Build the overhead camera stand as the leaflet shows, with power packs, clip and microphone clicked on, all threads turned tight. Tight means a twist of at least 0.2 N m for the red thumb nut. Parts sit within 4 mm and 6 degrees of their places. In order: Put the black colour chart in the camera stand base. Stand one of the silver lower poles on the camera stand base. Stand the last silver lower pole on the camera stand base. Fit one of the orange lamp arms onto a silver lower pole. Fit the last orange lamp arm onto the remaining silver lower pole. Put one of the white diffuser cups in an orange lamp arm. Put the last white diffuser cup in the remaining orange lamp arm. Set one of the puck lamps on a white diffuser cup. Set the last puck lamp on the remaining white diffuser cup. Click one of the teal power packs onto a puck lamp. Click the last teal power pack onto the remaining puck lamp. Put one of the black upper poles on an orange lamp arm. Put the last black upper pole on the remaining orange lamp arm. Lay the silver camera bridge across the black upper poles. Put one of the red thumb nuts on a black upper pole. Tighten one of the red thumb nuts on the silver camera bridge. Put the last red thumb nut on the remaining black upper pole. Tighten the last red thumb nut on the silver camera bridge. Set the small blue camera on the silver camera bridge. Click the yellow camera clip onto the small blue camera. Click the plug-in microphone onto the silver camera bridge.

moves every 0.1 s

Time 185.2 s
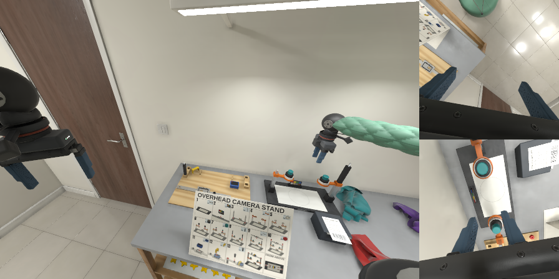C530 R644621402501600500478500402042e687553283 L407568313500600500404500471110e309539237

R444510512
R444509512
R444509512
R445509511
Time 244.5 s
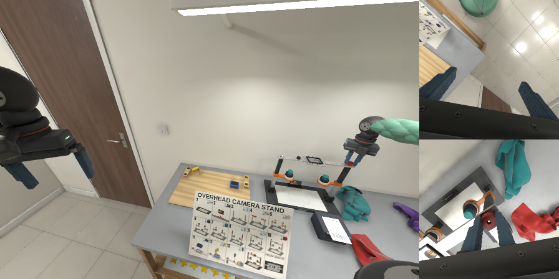C530 R685621392502600499582498443023e689540268 L407568313500600500404500471110e309539237

R499498498501522499500
R499498498501544499500
R500498498501554499500
R500498498501554499500e500506506
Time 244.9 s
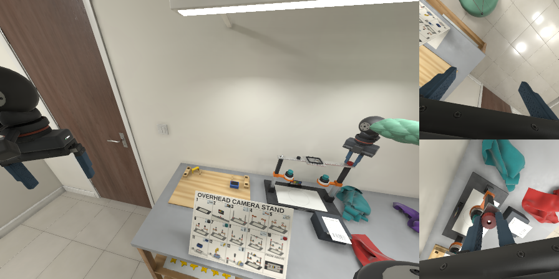C530 R685621392502600499543498410023e689539268 L407568313500600500404500471110e309539237

R500498498501554499500
R499498498501555499500
R499498498501554499500
R499498498500555499500
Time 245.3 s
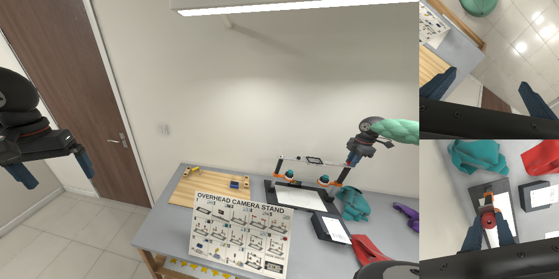C530 R685621392502600499466500406023e689539268 L407569313500600500404500471110e309539237

R499498498500554500500
R499498498501554500500
R499498498501555500500e500507506
R499498498501555500500
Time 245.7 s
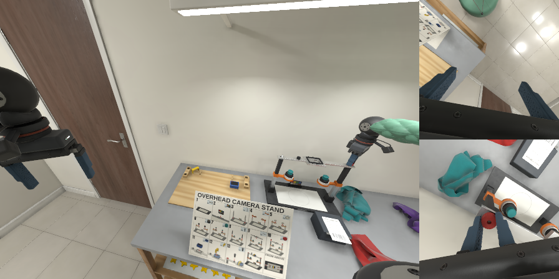C530 R685621392502600499409501458023e689539268 L407569313500600500404500471110e309539237

R499498499500554500500
R499498499500554500500
R499498499501555500500
R499498498501555499500
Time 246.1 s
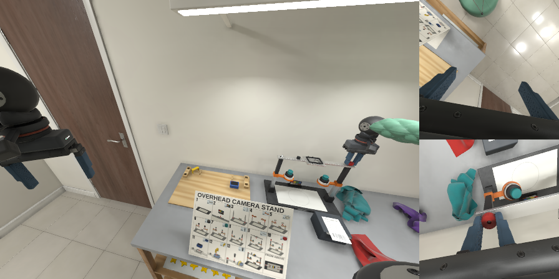C530 R685621392502600499406502535023e688538269 L407568313500600500404500471110e309539237

R499498498501555500500
R499498498501554500500
R499498498501555500500
R499498498501555500500e500506506
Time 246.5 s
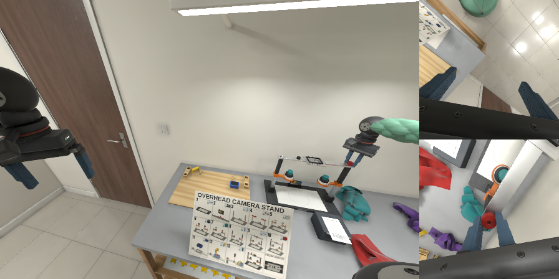C530 R685621392502600499460502591023e688537269 L407568313500600500404500471110e309539237

R499498498501554500500
R499498498501554500500
R499499498501554499500
R499499499501555499500
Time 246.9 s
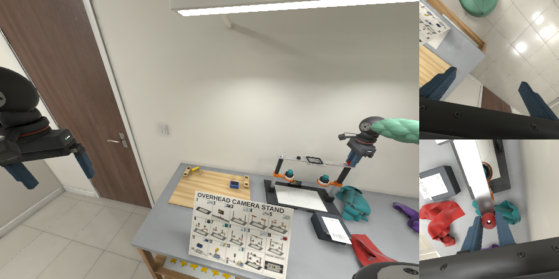C530 R685621392502600499536500593023e688536269 L407568313500600500404500471110e309539237

R499499499501556500500
R499498498502551500500
R499498498501532500500
R499498498500512500500
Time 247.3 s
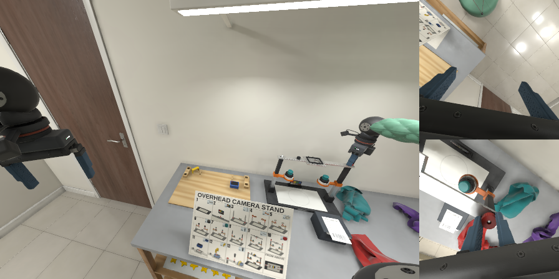C530 R685622392502600500586498550023e688535269 L407568313500600500404500471110e309539237

hold
hold
R499498499500500500513
hold
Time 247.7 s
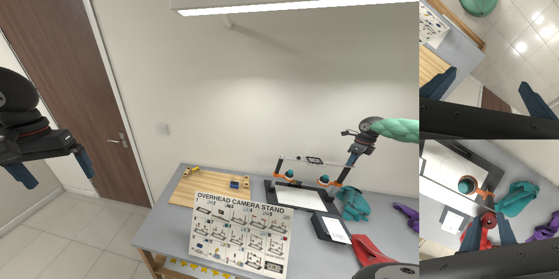C530 R685622392502600499587498549036e688535269 L407568313500600500404500471110e309539237

hold
hold
R500498498500497500500
R500498498500478500500e501509504
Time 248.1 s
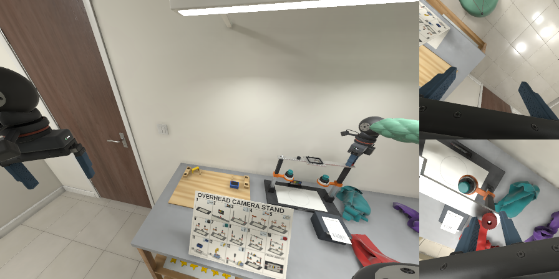C530 R685622392502600499585499553036e688535269 L407568313500600500404500471110e309539237

R499498498499458501500
R499498499499449501500
R499499498499446500500
R499498498499446500500
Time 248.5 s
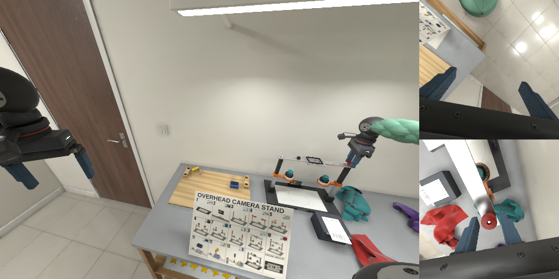C530 R685622392502600499527500596036e688537269 L407569313500600500404500471110e309539237

R499498498499445500500
R499497499499446501500
R499498499499447501500
R500498499499446501500e501511504
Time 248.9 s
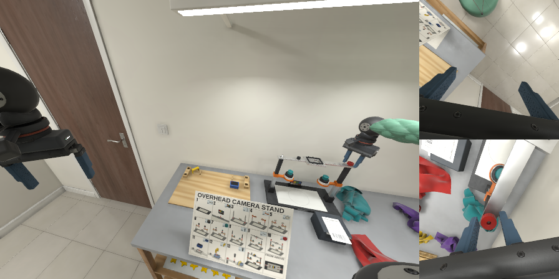C530 R685622392502600499450502587036e688537269 L407569313500600500404500471110e309539237

R500498498499445500500
R499498498499447500500
R499498498499445500500
R499498499499446500500
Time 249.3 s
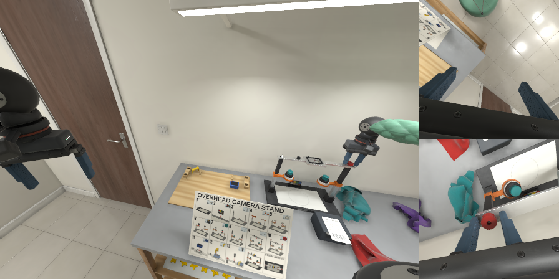C530 R685622392502600499403502526036e688538269 L407569313500600500404500471110e309539237

R499498499499447500500
R499498498499445501500
R499498498499445501500
R500498498499446500500
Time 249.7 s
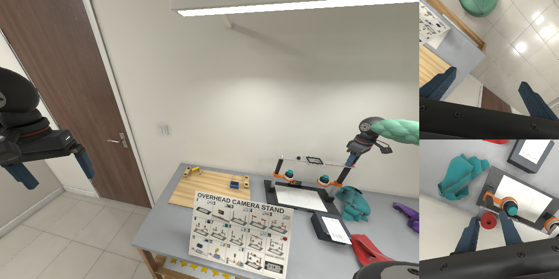C530 R685622392502600499414501450036e689538268 L407569313500600500404500471110e309539237

R499498499499446500500e500508506
R499498499499447500500
R499498499499446500500
R499498498499446500500
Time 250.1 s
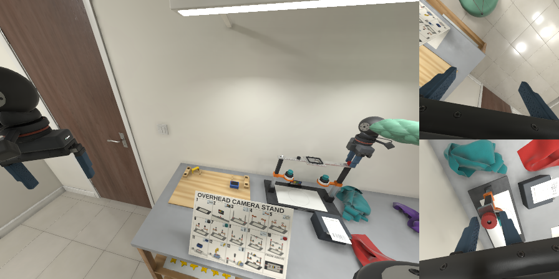C530 R685622392502600499475499403036e689539269 L407568313500600500404500471110e309539237

R499498498499447501500
R499498498499446501500e500507506
R500498499499446500500
R500498499499446500500
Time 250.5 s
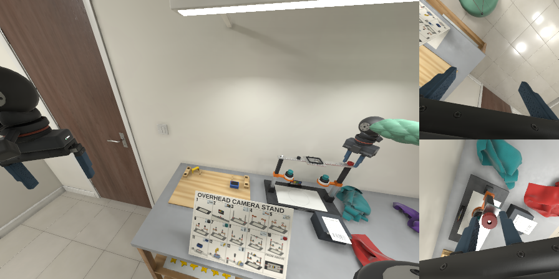C530 R685622392502600499551498414036e689540268 L407568313500600500404500471110e309539237

R499498498499449501500
R499498498500469501500
R499498498500489500500
hold
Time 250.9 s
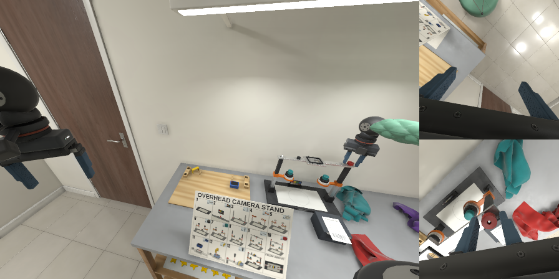C530 R685622392502600499579498439036e689540268 L407568313500600500404500471110e309539237

R499498499500500500464
hold
hold
hold
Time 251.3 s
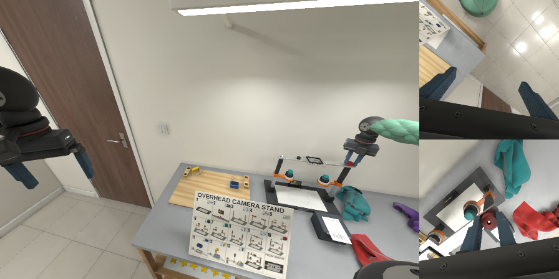C530 R685622392502600499579498439025e689540268 L407568313500600500404500471110e309539237

hold
hold
R499498498501522499500e500506506
R499498498501544499500
R499498498501553499500
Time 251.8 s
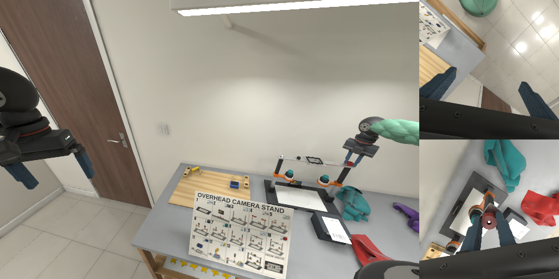C530 R685622392502600499548498412025e689540268 L407568313500600500404500471110e309539237

R500498498501553499500
R500498498501553499500
R500498498501555499500
R499498498501553499500e500507507
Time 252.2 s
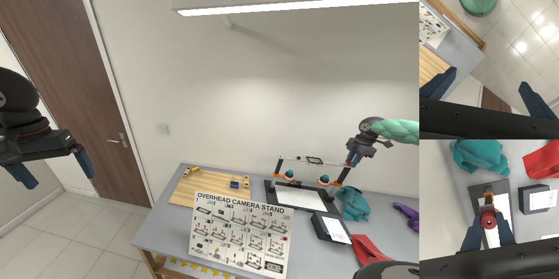C530 R685622392502600499473500404025e689539268 L407569313500600500404500471110e309539237

R499498498500554499500
R499498498500555499500
R499498498501554500500
R499498498501554500500
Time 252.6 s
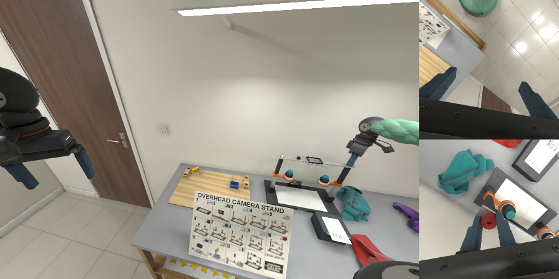C530 R685622392502600499412501452025e689539268 L407569313500600500404500471110e309539237

R499498498501555500500
R499498499500553500500
R499498499501555500500
R499498498501554500500e500507506
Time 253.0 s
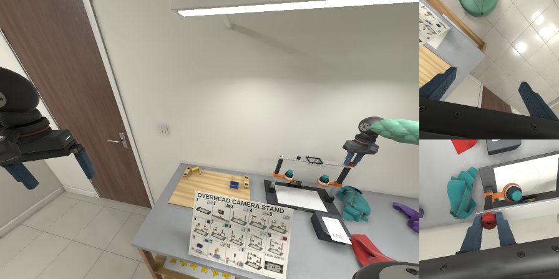C530 R685622392502600499404502529025e688538269 L407569313500600500404500471110e309539237

R499498498501554500500
R499497498501554500500
R499497498501553500500
R499497498501555500500
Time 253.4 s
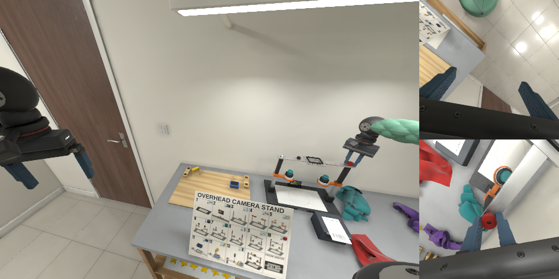C530 R685622392502600499453502588025e688538269 L407568313500600500404500471110e309539237

R499498498501554499500
R499497499501553499500
R499497499501553500500
R499497499501554500500e500505505
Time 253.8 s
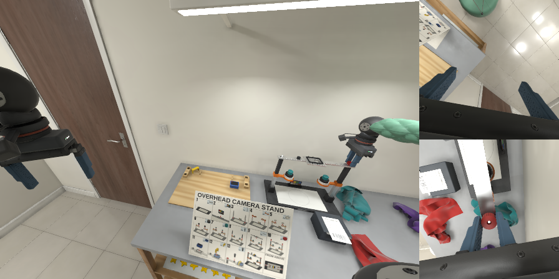C530 R685622392502600499528501596025e688536269 L407568313500600500404500471110e309539237

R499498498502555499500
R499497498502555499500
R499497498501550500500
R499497498501532500500
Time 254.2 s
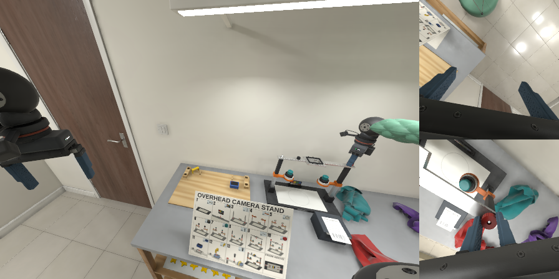C530 R685622392502600500586499552025e688536269 L407569313500600500404500471110e309539237

R499497499500513500500
hold
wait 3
R499497498
hold
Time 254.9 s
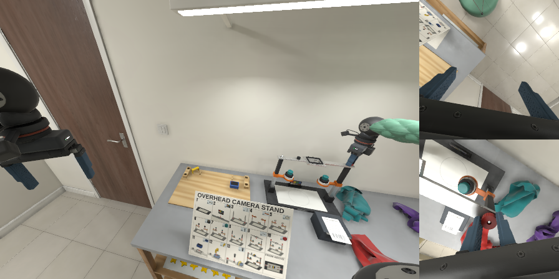C530 R685622392502600499588499548025e688536269 L407569313500600500404500471110e309539237

hold
R499497498500500500511
hold
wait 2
R499498498500488500500
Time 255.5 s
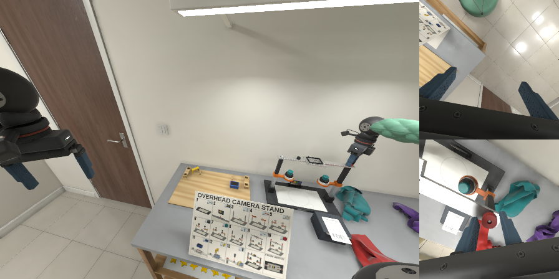C530 R685622392502600499588499548036e688535269 L407569313500600500404500471110e309539237

R499498499500468500500
R500498499499452500500
R500498498499446500500e501511504
R499498498499447501500
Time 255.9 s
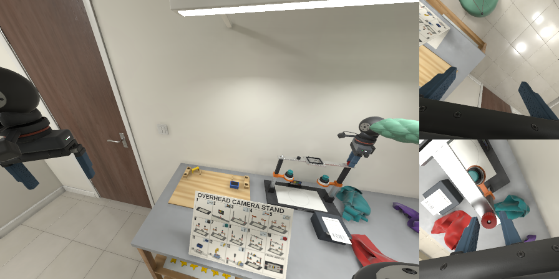C530 R685622392502600499545499589036e688536269 L407569313500600500404500471110e309539237

R499498498499447501500
R499498499499446500500
R499498499499446500500
R499498498499446500500
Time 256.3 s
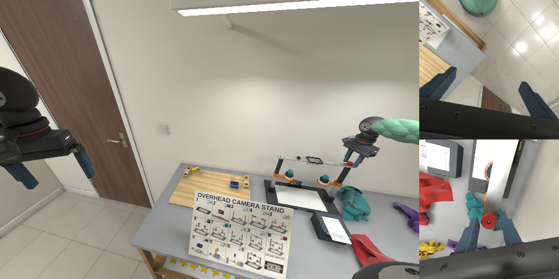C530 R685621392502600499469501595036e688537269 L407568313500600500404500471110e309539237

R499498498499446501500
R499498498499447501500
R499498498499446500500
R500498498499447500500
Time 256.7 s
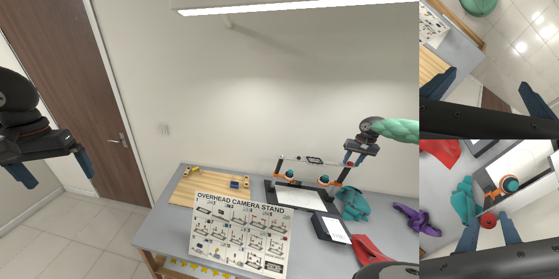C530 R685621392501600499411502545036e688537268 L407568313500600500404500471110e309539237

R500498498499446500500e501511505
R499498499499446500500
R499498499499447500500
R499498499499446500500
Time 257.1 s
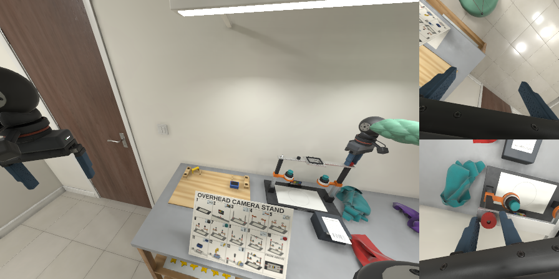C530 R685622392502600499405501468036e689539268 L407569313500600500404500471110e309539237

R499498499499446501500
R499498499499446501500
R499498498499446500500
R499498498499446500500
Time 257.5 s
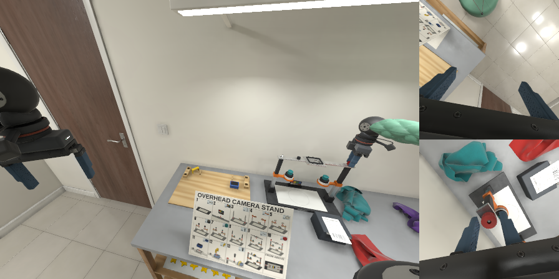C530 R685622392502600499455500411036e689539268 L407569313500600500404500471110e309539237

R499498498499445500500
R500498499499446501500
R500498499499447501500e500508505
R499498498499446500500
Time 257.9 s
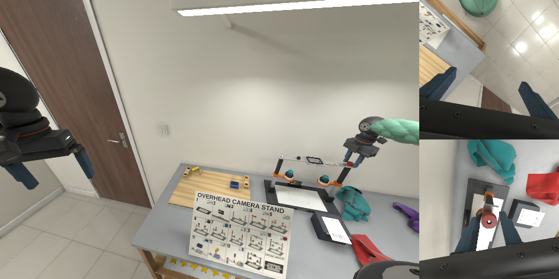C530 R685622392502600499532498405036e689540269 L407568313500600500404500471110e309539237

R499498498499445500500
R499497498499446501500
R499498498499447501500
R499498498500458500500
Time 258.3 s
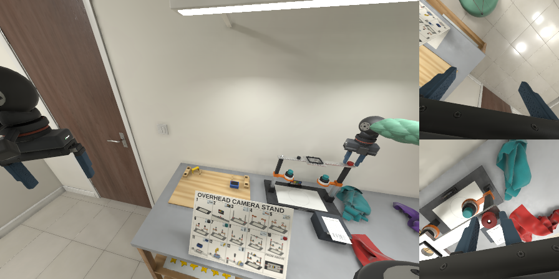C530 R685621392502600499590498456036e689540268 L407568313500600500404500471110e309539237

R499498499500478500500
hold
hold
R500498498500500500464
